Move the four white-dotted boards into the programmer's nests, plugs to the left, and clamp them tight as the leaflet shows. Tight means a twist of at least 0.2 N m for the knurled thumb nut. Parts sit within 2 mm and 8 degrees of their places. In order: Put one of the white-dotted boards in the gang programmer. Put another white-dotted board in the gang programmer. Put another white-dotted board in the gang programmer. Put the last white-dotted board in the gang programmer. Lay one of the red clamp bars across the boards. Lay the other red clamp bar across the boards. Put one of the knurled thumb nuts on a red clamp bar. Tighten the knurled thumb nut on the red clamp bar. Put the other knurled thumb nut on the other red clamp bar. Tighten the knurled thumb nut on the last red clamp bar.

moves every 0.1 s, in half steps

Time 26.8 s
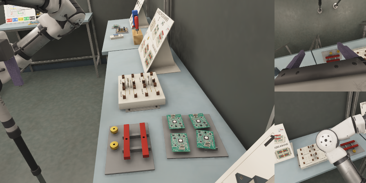C532 R427557342500600501494499600110e443527425

hold
B504497500
B514490500
B526481500
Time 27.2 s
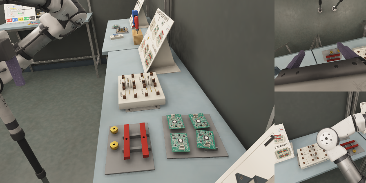C532 R430556340500600501494499600110e445527424

B537474500
B544469500
B545468499
B540471499
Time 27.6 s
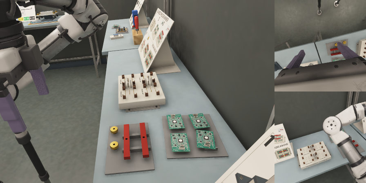C532 R450557327500600501494499600110e464527412

B532477500
B520486500
B507495500
hold
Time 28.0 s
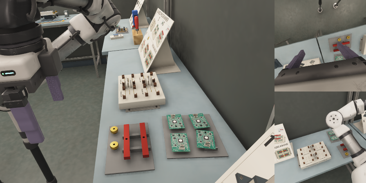C532 R458557322499600501494499600110e474527406

hold
hold
hold
hold
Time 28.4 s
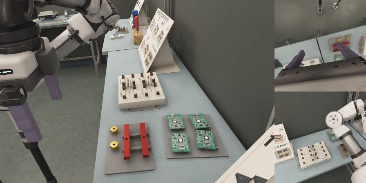C532 R457557323500600501494499600110e474527406

R502500501500500500460
R514506508500498500460
R531514515500496500460
R553524528500486500500
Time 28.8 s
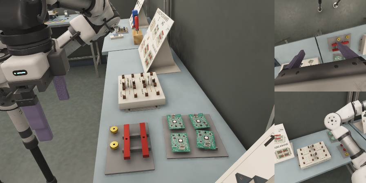C532 R462559325499600501491499600106e474529408

R574534539500472500500
R590542548500452500469
R600544551501436498500
R601544552501428498500
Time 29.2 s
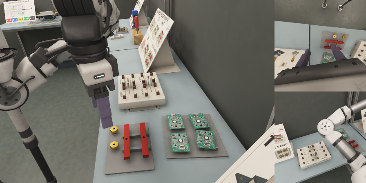C532 R482568336499600501453499588068e472534419

R601546552499428497500
R603548553499428497500
R601546552498428499500
R596546549498430499500
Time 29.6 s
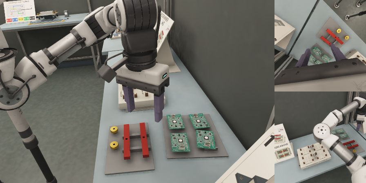C532 R504578347499600500414499551068e468537427

R591550546501434498500
R582554542501442498500
R572558536499450497500
R558562528499464497500
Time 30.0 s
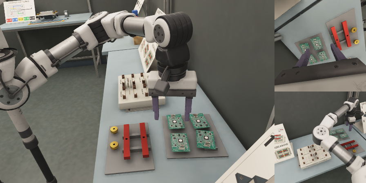C532 R521591356500600500401500513068e469541428

R544564520501478498500
R530562512
R518556508498498499500
R509542505498500499500
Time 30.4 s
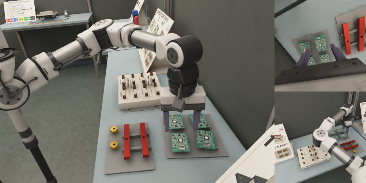C532 R527604358500600500400500506068e471548429

R503526502
R500512500
hold
hold
hold
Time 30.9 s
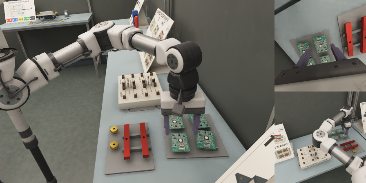C532 R527606359500600500400500506068e471550429

R501510503500500500496
R499522506
R498534508
R499542506
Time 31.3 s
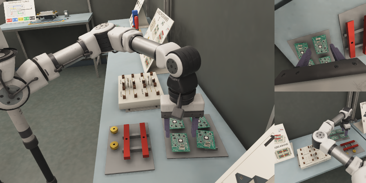C532 R527610360500600500400500506064e471552430

R499542502
R500536500
R500526500
R500516500
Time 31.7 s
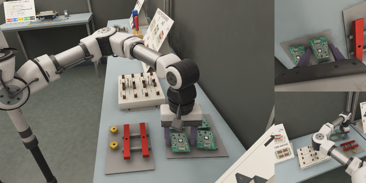C532 R526618360500600500400500506064e471555431

hold
hold
R500500500500500500480
hold
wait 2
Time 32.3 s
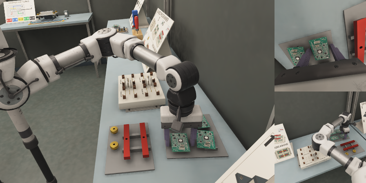C532 R526619360500600500400500506062e471556431

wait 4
R500500500500500500492
hold
hold
R500484500
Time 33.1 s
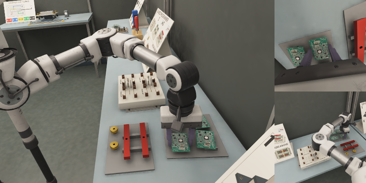C532 R526619360500600500400500506051e471556431

R499464502500498500500
R497440505500494500500
R497424510500490500500
R495426525500478500500
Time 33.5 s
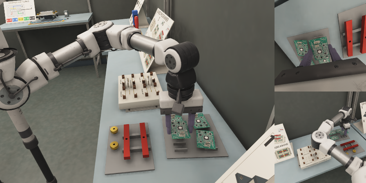C532 R526605362500600500400500500051e469550431

R493440542500462500500
R488462558499446502500
R485480567499432502500
R485492576500420500500
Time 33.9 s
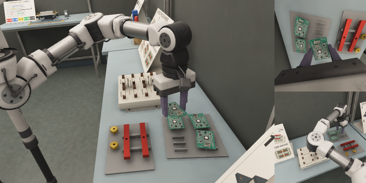C532 R523598375500600500410500456051e462543438

R484498581500414500500
R483500580500412500500
R482500581499410502500e450492536
R483500582499410502500e451508539
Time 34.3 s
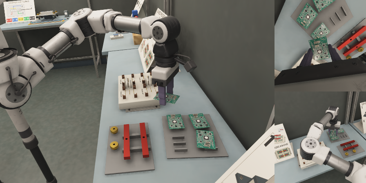C532 R520597393500600500458499409051e450540447

R484500581500410500500e451504534
R483500580500410500500e449488526
R482500581500410500500e448486523
R483500582500410500500e455510527
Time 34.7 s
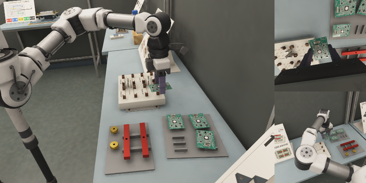C532 R516597411500600500525500403051e438539454

R483500582500410500500e456512526
R484500581500410500500e455496518
R483500580500410500500
R483500580500410500500
